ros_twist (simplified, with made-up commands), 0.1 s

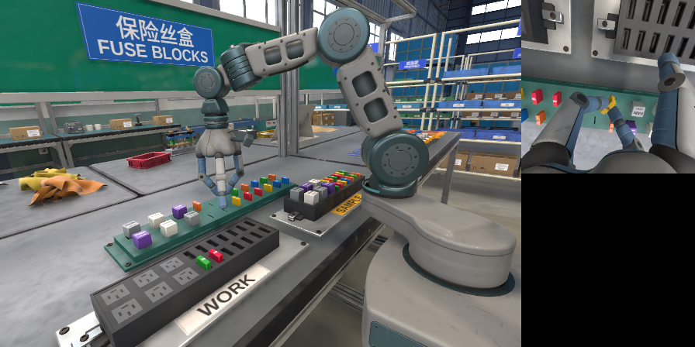R 549 102 103, 1 0 -100, 65 76 0, 4, tips 0 -12 157, 109 0 150, 0 11 157, -109 0 150. Base. Camera 69 504 326, 62 -73 -29, -77 -64 -4

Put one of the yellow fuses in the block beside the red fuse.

twist: {linear: {x: -0.130, y: 0.108, z: 0.002}, angular: {x: 0.00, y: 0.00, z: -1.88}}
gripper: {position: 0.000}
thumb: {thumb_x: 0.000, thumb_y: 0.000, thumb_z: 0.010}
index: {index_x: -0.020, index_y: 0.000, index_z: 0.014}
middle: {middle_x: 0.000, middle_y: 0.000, middle_z: 0.000}
ring: {ring_x: 0.020, ring_y: 0.000, ring_z: 0.014}
cmd_vel: {linear: {x: 0.000, y: 0.000}, angular: {z: 0.00}}
